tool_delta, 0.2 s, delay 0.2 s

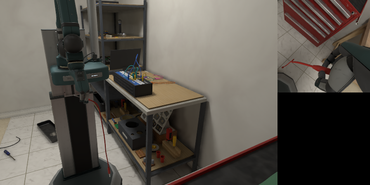R -234 307 724, -15 93 34, 38 37 -85, 3, tips 18 34 107, 18 58 108, 7 45 63. Base. Camera 1339, 0 35 94, 100 0 0

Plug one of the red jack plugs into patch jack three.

R500500500500500500497t500505498i501495498 B390500499
